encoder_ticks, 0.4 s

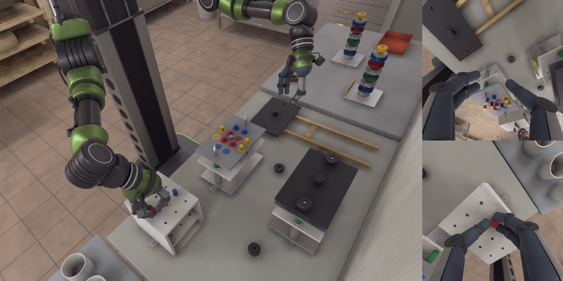R joints 32 25 62 40 -86 89, 575 -446 183, 0 0 -100, -56 -83 0, 5, tips 0 -11 146, 12 10 147, -12 12 147. L joints -5 27 69 32 -65 148, 667 84 254, -9 -20 -98, 81 -58 4, 43, tips 0 31 145, 12 -29 147, -12 -29 146. Torso joints 825. Base. Camera 952 -577 800, -49 48 -73, 77 64 -9
2414,2332,2756,2506,1066,3065,5,0,-11,146,12,10,147,-12,12,147,1988,2355,2839,2414,1304,3735,43,0,31,145,12,-29,147,-12,-29,146,825,0,0,2048

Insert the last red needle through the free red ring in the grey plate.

2414,2329,2962,2513,909,3198,0,0,-1,141,12,4,144,-12,6,144,1988,2355,2838,2414,1305,3735,44,0,31,145,12,-30,147,-12,-29,146,825,0,0,2048
